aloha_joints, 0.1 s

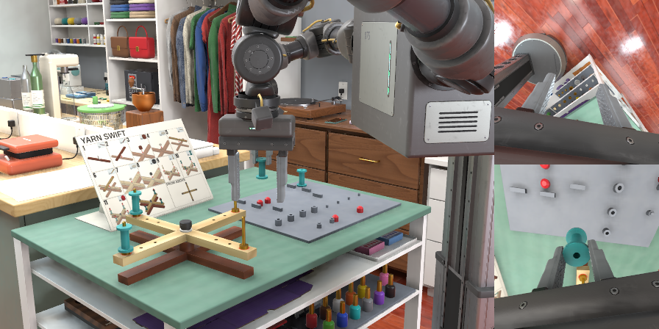R joints 78 94 -95 118 -75 -8 54, 287 -568 189, 0 -1 -100, -86 52 -1, 32. L joints 119 40 -114 134 -72 13 76, 401 259 336, 0 0 -100, 96 -27 0, 60. Torso joints 898. Base. Camera 509 1138 600, -10 -97 -24, -99 11 -1
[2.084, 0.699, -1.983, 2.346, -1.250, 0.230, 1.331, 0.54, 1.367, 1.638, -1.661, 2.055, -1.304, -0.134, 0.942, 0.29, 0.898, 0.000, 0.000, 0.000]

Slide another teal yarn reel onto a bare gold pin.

[2.084, 0.700, -1.984, 2.345, -1.250, 0.230, 1.330, 0.54, 1.369, 1.528, -1.622, 2.179, -1.371, -0.154, 1.177, 0.00, 0.898, 0.000, 0.000, 0.000]
